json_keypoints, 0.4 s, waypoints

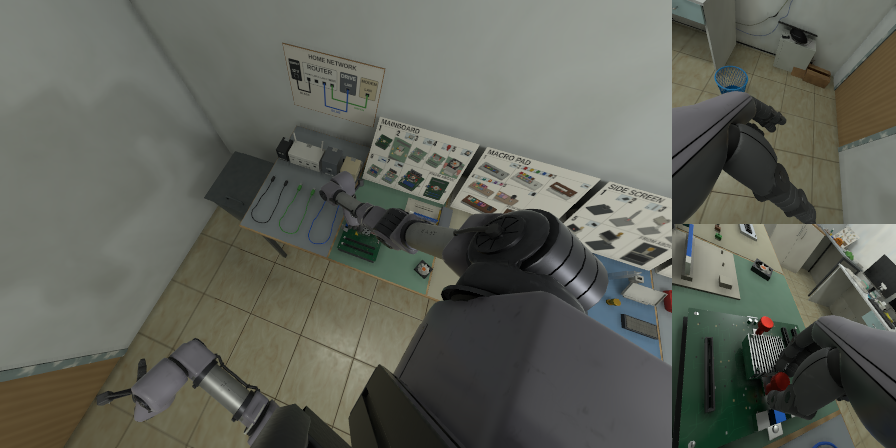R 333 -394 69, 0 1 -100, -92 40 0, 26, tips 15 26 125, 22 67 125, 5 67 125, -11 40 66, -27 38 59. L 500 404 282, 74 17 -65, 52 -75 41, 96, tips 15 12 123, 26 -105 124, 5 -106 125, -16 -106 122, -40 -102 103. Base. Camera 193 -45 991, 21 -29 -93, -81 -59 0
{"right": {"points": [332.5, -394.5, 189.2, 353.6, -403.1, 69.2, 311.4, -384.6, 69.3], "thumb": [14.9, 26.0, 124.5], "index": [22.2, 66.8, 125.0], "middle": [5.0, 67.4, 124.8], "ring": [-11.3, 40.5, 65.9], "little": [-27.1, 37.9, 59.2]}, "left": {"points": [410.6, 383.3, 359.3, 530.2, 360.0, 305.4, 469.7, 447.0, 258.3], "thumb": [15.0, 12.0, 123.1], "index": [25.9, -105.4, 124.4], "middle": [5.0, -106.2, 125.3], "ring": [-16.1, -106.3, 121.7], "little": [-39.7, -102.0, 103.2]}, "base": [0.0, 0.0, 0.000]}

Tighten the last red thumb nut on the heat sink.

{"right": {"points": [333.0, -393.5, 189.3, 353.0, -402.5, 69.3, 313.3, -384.4, 69.3], "thumb": [14.9, 29.0, 124.5], "index": [22.1, 65.4, 125.6], "middle": [5.0, 65.8, 125.3], "ring": [-11.5, 40.7, 65.3], "little": [-27.3, 37.9, 58.9]}, "left": {"points": [411.2, 383.7, 359.5, 530.9, 360.3, 305.6, 470.4, 447.3, 258.4]}, "base": [0.1, 0.1, 0.000]}
